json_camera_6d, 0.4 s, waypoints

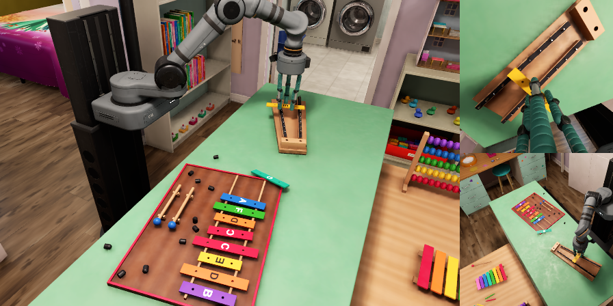R 217 -187 1272, -2 82 58, -14 57 -81, 37. Base. Camera 665, 2 -81 -58
{"arm": {"position": [0.217, -0.187, 1.272], "rotation": [0.990, 0.096, -0.107, -0.143, 0.569, -0.810], "gripper": 0.037}, "base": [0.000, 0.000, 0.000]}

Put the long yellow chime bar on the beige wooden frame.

{"arm": {"position": [0.247, -0.232, 1.336], "rotation": [0.994, 0.073, -0.080, -0.108, 0.577, -0.810], "gripper": 0.031}, "base": [0.000, 0.000, 0.000]}
